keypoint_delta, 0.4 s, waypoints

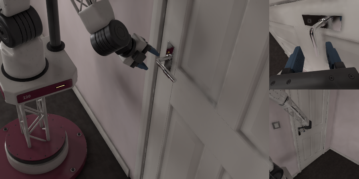R 106 891 1076, 71 64 29, 56 -77 31, 52. Camera 1956, 4 69 72, 100 -6 0

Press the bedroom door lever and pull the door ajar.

R561545495511497471511497471
